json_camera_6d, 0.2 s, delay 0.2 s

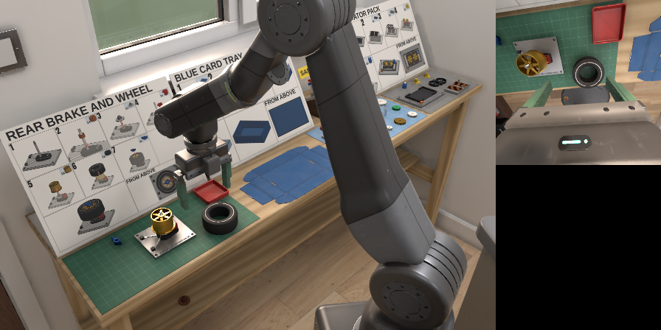R -95 63 1030, 3 82 57, 77 -38 51, 106. Camera 741, -3 -82 -57
{"arm": {"position": [-0.095, 0.063, 1.030], "rotation": [-0.637, -0.426, 0.643, 0.771, -0.380, 0.512], "gripper": 0.106}}

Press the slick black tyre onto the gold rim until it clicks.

{"arm": {"position": [-0.069, 0.090, 1.060], "rotation": [-0.655, -0.414, 0.633, 0.755, -0.392, 0.525], "gripper": 0.106}}
